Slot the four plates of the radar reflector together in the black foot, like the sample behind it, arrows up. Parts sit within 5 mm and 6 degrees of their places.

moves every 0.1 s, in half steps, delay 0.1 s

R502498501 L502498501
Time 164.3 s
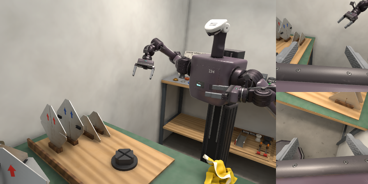C519 R508591587476573436403489524110e580571674 L587577482417507556556497583110e695621475

R502496501 L502496501
R502490501e500492500 L502490501e500492500
R502482501e502482501 L504482501e501482502
R504474501e502474501 L504474501e501474502
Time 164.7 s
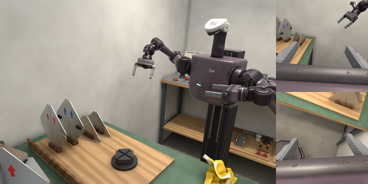C519 R508589587476573436403489524110e580569674 L587575481417507556556497583110e695619474

R503468503e502466501 L502468501e499466502
R501458502e502460501 L502460501e500460500
R502452501e498458499 L502452501e499458496
R502448501e494458500 L501448502e496458493
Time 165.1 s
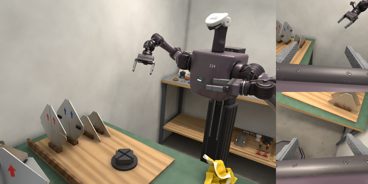C519 R508580588476573436403489524110e579560674 L587566481417507556556497583110e695610474

R502450501e496458499 L501452502e497458497
R502454501e500458500 L502456501e500458500
R502458501e500458500 L504456501e502458501
R502460501e502460501 L504460501e501460502
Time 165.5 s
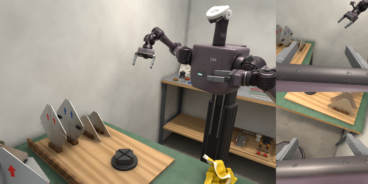C519 R508570588476573436403489524110e579551674 L587556482417507556556497583110e694601473

R502460501e502460501 L502462501e499460502
R504458501e502458501 L502458501e500458500
R502456501e500458500 L502456501e500458500
R502458501e500458500 L504458501e501458502
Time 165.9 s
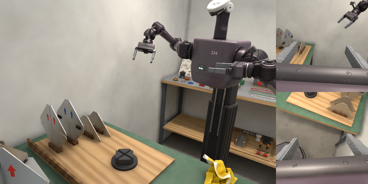C519 R508561587476573436403489524110e579542674 L587547481417507556556497583110e694592473

R502458501e500458500 L504458501e500458500
R504458501e502460501 L502458501e500460500
R504456501e500460500 L502456501e500460500
R502458501e500460500 L504460501e501460502
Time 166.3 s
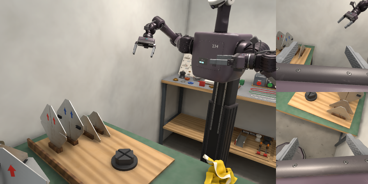C519 R508551587476573436403489524110e579532674 L587537481417507556556497583110e694582473

R502458501e500460500 L503460503e500460500
R501460502e502460501 L501460502e500462500
R501462502e502462501 L502462501e499462502
R504458501e500462500 L502458501e500460500
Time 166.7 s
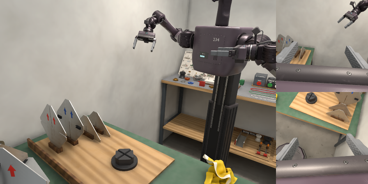C519 R508543588476573436403489524110e579523674 L587529482417507556556497583110e694574473

R504456501e500460500 L504456501e501458498
R502462501e502462501 L504462501e501462502
R502462501e500462500 L502462501e499462502
R504458501e500460500 L502458501e500460500
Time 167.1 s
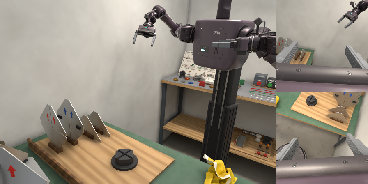C519 R508534587476573436403489524110e579515674 L587520481417507556556497583110e694565473

R502460501e502460501 L504460501e502460501
R502462501e500462500 L504462501e500462500
R504460501e500462500 L501460502e498462499
R504462501e502462501 L502462501e499460502
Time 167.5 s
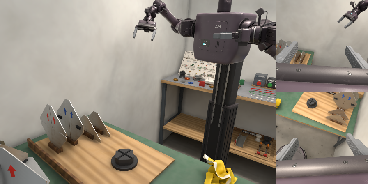C519 R508525587476573436403489524110e579506674 L587511482417507556556497583110e694556473

R502468501e504462499 L504468501e504460507
R502474501e506466500 L504474501e504468509
R503482503e504480501 L503482503e501480504
Re502492501
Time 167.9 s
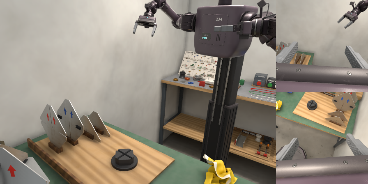C519 R508520587476573436403489524110e580499674 L587506482417507556556497583110e695549475

hold
hold
hold
B501500502
B506498511
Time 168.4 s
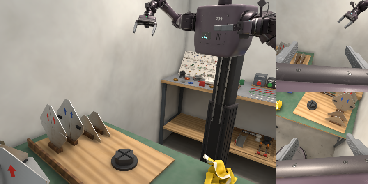C519 R508520587477573436403489523110e580499674 L587506482417507556556497583110e695549475

B515494525
B523491539
B530489551
B536488560
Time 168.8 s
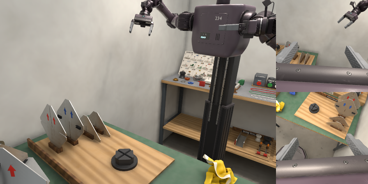C519 R498519571483573434401489513110e559499665 L588505475412507546546498589110e695549480

B541487567
B543486571
B542487571
B539488568
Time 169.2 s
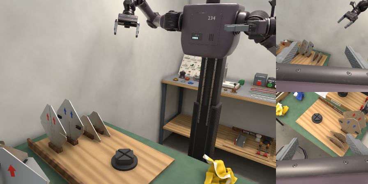C519 R480520535498573432401490491110e521499640 L588506460404507526526497596110e694549488

B536488562
L510498503 B531489553
B525491542
B517494529
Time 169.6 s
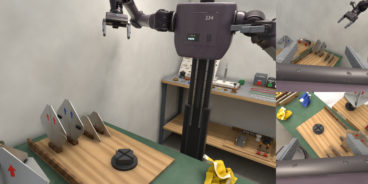C519 R473520505510573433404490475110e496499616 L593506449401507510510497599110e691549495

B508497515
hold
hold
hold
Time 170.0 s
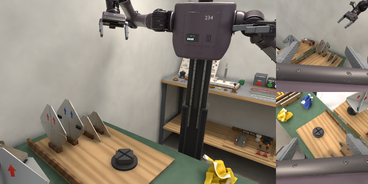C519 R473519501511573433404489472110e493499612 L594505449401507507507498600110e691549497

hold
hold
hold
hold
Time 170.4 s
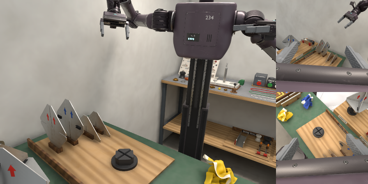C519 R473520501511573433404489472110e492499612 L594506448401507507507497600110e691549496

hold
hold
R479518486499508504460
R454540465498518508460
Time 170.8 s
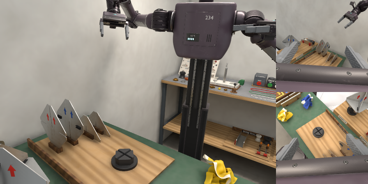C519 R471521500509573432404488475110e492499611 L594505449401507507507498600110e691549496

R438554452497526512460
R433560449495532517500
R436562452493534519500 L500500500
R443558458491534518460
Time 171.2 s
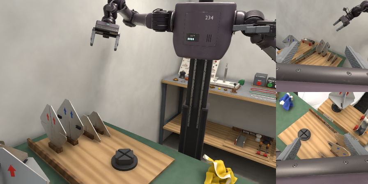C519 R457534489486571431403478496086e487497608 L594506448401507507507497600110e691549496

R446556462491534518460e471504478
R449554465491534518460
R451552466489534518469
R451550466487534517500
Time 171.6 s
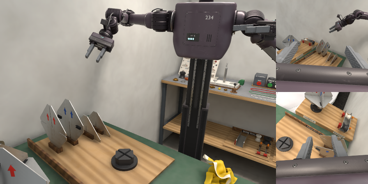C519 R445547480460563433409466522028e480497602 L594506448401507507507497600110e691549496

R455548467486534515500
R458548472486534513500
R459546474486536513500
R461544475485536510500
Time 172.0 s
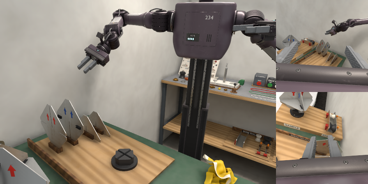C519 R435557473438551441422461548026e470498590 L594506448401507507507497600110e691549496

R463544475483534508500
R465542478483534508500
R468540481483534508500
R472538482482534505500
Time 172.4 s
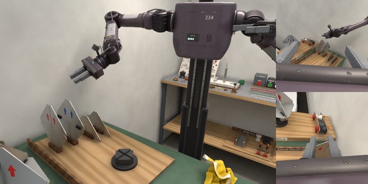C519 R426567468421540453440464571026e461503573 L594506448401507507507497600110e691549496

R473536484482534504500
R473534484483534502500
R475534487484534500500
R476532487484534500500
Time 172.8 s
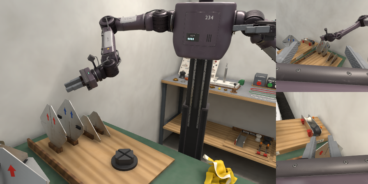C519 R420575464411534471461474588026e457510557 L594506448401507507507497600110e691549496

R480530488484534498500
R482528491485534496500
R481528495485532496500
R483528495485534494500
